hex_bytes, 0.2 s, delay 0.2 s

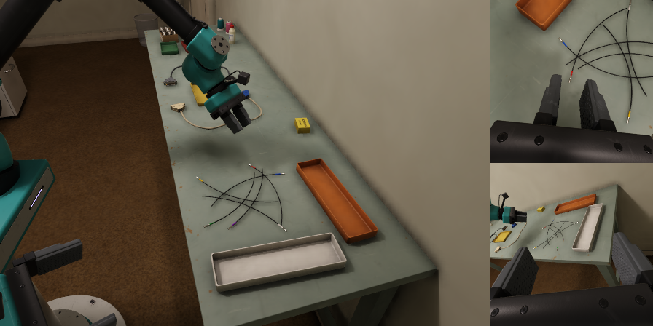R -185 382 224, 76 18 63, 57 27 -77, 94. L -4 515 790, 57 71 -41, -66 9 -75, 26. Camera 644, 1 64 77, 100 -1 0

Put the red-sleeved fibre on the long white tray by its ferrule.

8008008008008008000007AA80E9BB760743829BB9
